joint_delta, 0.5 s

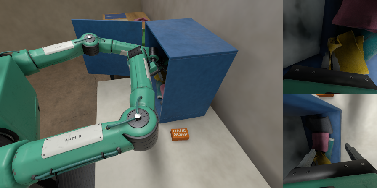R joints 96 15 -90 82 -110 86 167, 714 -14 215, 43 -7 -90, -89 14 -43, 96. L joints 94 9 -115 39 -87 42 -67, 934 129 130, 62 -8 -78, -75 21 -62, 7. Torso joints 593. Base. Camera 371 -522 725, 33 63 -70, 89 -46 0

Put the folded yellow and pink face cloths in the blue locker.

L465471508430493450430499 B500500500
